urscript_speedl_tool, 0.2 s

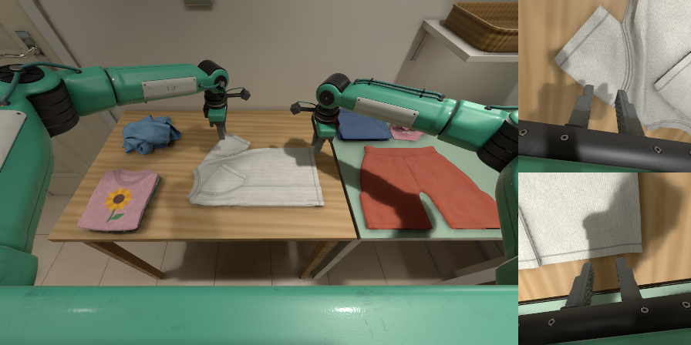R 193 524 504, -1 100 -1, -1 1 100, 29. L -132 519 569, 0 100 0, 1 0 -100, 28. Base. Head 0 53. Camera 603, 0 80 60, 100 0 0

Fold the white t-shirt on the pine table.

speedl(in_tool([-0.002, 0.122, 0.077, 0.00, 0.00, 0.00]), a=5) # right
rq_move(189) # right
speedl(in_tool([0.040, -0.182, 0.089, -0.03, 0.01, 0.01]), a=5) # left
rq_move(189) # left
set_base([0.000, 0.000, 0.00])
set_head([0.00, 0.00])
